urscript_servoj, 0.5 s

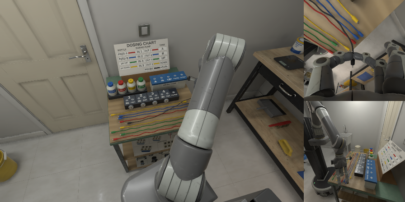R joints 52 49 5 87 -25 52 10, 458 -479 885, -5 -5 -100, 42 -91 2, 0, tips 0 -15 158, 30 94 176, 0 5 161, -30 95 176. Torso joints 800. Base. Head -28 50. Camera 8 121 1665, 57 -30 -77, -46 -89 0
servoj([0.9101, 0.8492, 0.0908, 1.5138, -0.4320, 0.9141, 0.1826])
rq_move(255)
set_thumb([0.000, -0.015, 0.158])
set_index([0.030, 0.094, 0.176])
set_middle([0.000, 0.005, 0.161])
set_ring([-0.030, 0.095, 0.176])
set_torso([0.800])
set_base([0.000, 0.000, 0.0000])
set_head([-0.4805, 0.8779])

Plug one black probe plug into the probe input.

servoj([0.7892, 0.8124, -0.0104, 1.4999, -0.2240, 0.9042, 0.8469])
set_thumb([0.000, 0.001, 0.149])
set_index([0.030, 0.096, 0.176])
set_middle([0.000, -0.018, 0.143])
set_ring([-0.030, 0.096, 0.176])
